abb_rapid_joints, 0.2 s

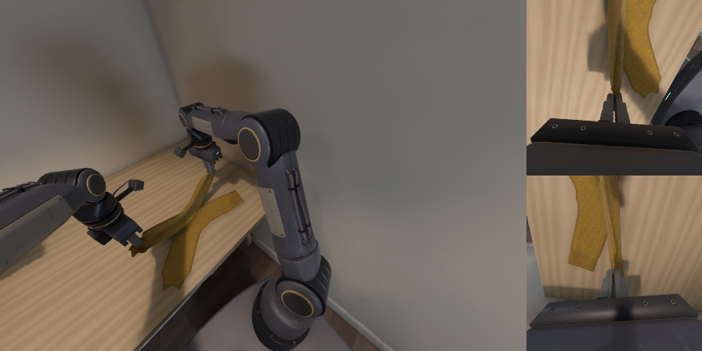R joints -20 34 -21 71 -9 78 73, 542 -214 253, 0 0 -100, 93 36 0, 3. L joints -44 24 -21 95 -11 71 139, 423 79 253, 0 0 -100, -93 -36 0, 3. Torso joints 353. Base. Head -40 45. Camera 35 -52 723, 54 -45 -71, -64 -77 0
T_ROB_R: MoveAbsJ [-20.3,33.9,-21.2,71.2,-8.6,77.8,73.0], vmax, fine, tool0;
T_ROB_R: g_MoveTo 3.3;
T_ROB_L: MoveAbsJ [-43.6,24.3,-20.9,95.1,-10.6,70.5,139.2], vmax, fine, tool0;
T_ROB_L: g_MoveTo 3.4;
Set_torso [353.0];
Set_base [0.0,0.0,0.0];
Set_head [-40.0,45.1];

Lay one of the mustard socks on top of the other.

T_ROB_R: MoveAbsJ [-20.2,30.5,-21.9,81.2,-9.6,70.8,72.9], vmax, fine, tool0;
T_ROB_R: g_MoveTo 0.0;
T_ROB_L: MoveAbsJ [-45.9,23.5,-20.6,102.6,-10.9,64.7,142.9], vmax, fine, tool0;
T_ROB_L: g_MoveTo 0.0;
